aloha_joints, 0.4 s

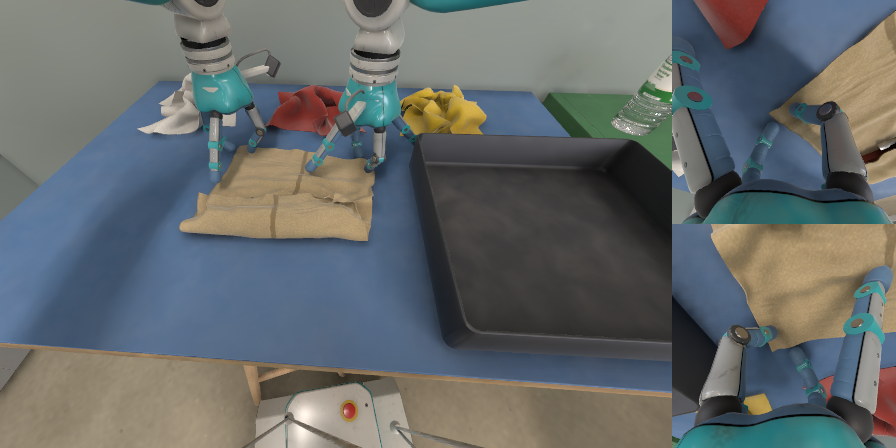R joints 64 26 -74 74 71 -78 48, 485 -109 12, -1 0 -100, 98 20 -1, 24, tips 0 -18 123, 92 0 112, 0 19 123, -96 0 109. L joints 72 15 -81 45 -98 72 -60, 553 96 12, 0 0 -100, -26 -97 0, 21, tips 0 17 122, 96 0 108, 0 -17 123, -97 0 108. Torso joints 490. Base. Head -9 52. Camera 150 -11 277, 61 -9 -78, -15 -99 0
[1.264, 0.263, -1.410, 0.791, -1.707, 1.249, -1.056, 0.17, 0.000, 0.017, 0.122, 0.096, 0.000, 0.108, 0.000, -0.017, 0.123, -0.097, 0.000, 0.108, 1.116, 0.456, -1.291, 1.286, 1.237, -1.360, 0.836, 0.19, 0.000, -0.018, 0.123, 0.092, 0.000, 0.112, 0.000, 0.019, 0.123, -0.096, 0.000, 0.109, 0.490, 0.000, 0.000, 0.000, -0.150, 0.902]

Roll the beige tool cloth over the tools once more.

[1.262, 0.260, -1.411, 0.783, -1.708, 1.248, -1.060, 0.09, 0.000, 0.012, 0.123, 0.095, 0.000, 0.109, 0.000, -0.011, 0.123, -0.097, 0.000, 0.108, 1.115, 0.454, -1.292, 1.282, 1.236, -1.357, 0.835, 0.11, 0.000, -0.013, 0.123, 0.095, 0.000, 0.109, 0.000, 0.012, 0.123, -0.096, 0.000, 0.109, 0.490, 0.000, 0.000, 0.000, -0.150, 0.902]
